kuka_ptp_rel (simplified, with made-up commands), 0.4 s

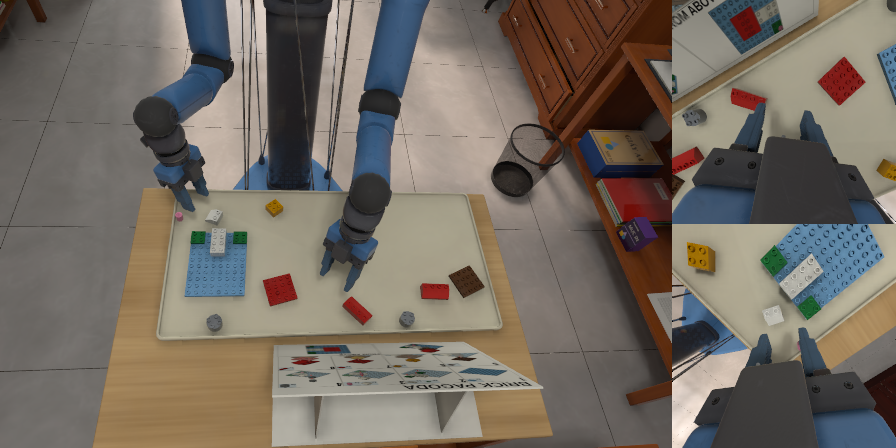R joints 14 -9 126 14 -110 -68, 387 -241 88, 16 19 -97, 86 -51 4, 41. L joints -14 17 94 6 -90 -26, 589 70 87, 32 -18 -93, -64 -77 -7, 52. Torso joints 691. Base. Camera 986 -70 949, -52 14 -84, 8 99 12

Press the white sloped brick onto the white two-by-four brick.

R: PTP_REL {A1 -3.61, A2 -0.25, A3 -5.80, A4 1.70, A5 4.30, A6 -3.69}
L: PTP_REL {A1 9.85, A2 3.08, A3 -4.37, A4 -0.10, A5 2.65, A6 7.31}
